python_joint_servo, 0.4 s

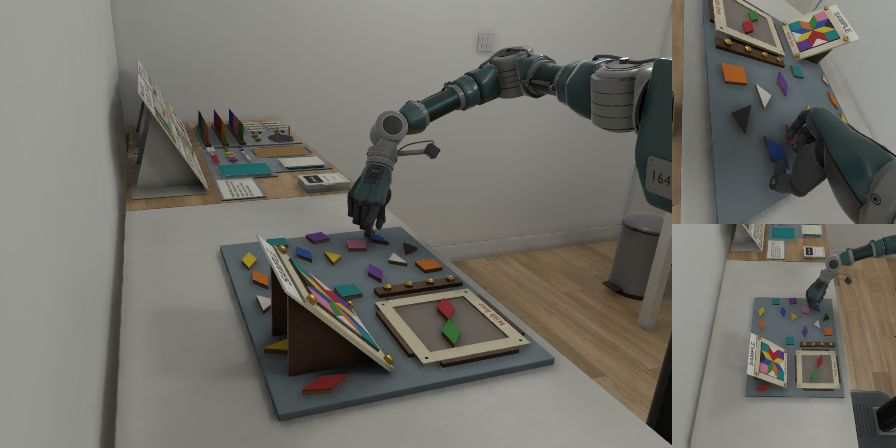R joints 76 97 -97 102 122 -46 -64, 394 -413 848, 1 -1 -100, 64 77 0, 19, tips 17 23 106, 17 71 107, 6 44 74, -10 40 66, -22 39 60. Torso joints 659. Base. Camera 812 570 1287, -30 -88 -37, -95 31 2
arm.servo_j([1.322, 1.694, -1.696, 1.782, 2.126, -0.802, -1.122])
arm.gripper.move(0.019)
arm.move_thumb(0.017, 0.023, 0.106)
arm.move_index(0.017, 0.071, 0.107)
arm.move_middle(0.006, 0.044, 0.074)
arm.move_ring(-0.010, 0.040, 0.066)
arm.move_little(-0.022, 0.039, 0.060)
torso.move(0.659)
base.move(0.000, 0.000, 0.000)

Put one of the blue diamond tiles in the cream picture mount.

arm.servo_j([1.298, 1.680, -1.725, 1.772, 2.144, -0.755, -1.157])
arm.move_index(0.017, 0.071, 0.108)
arm.move_little(-0.021, 0.039, 0.060)
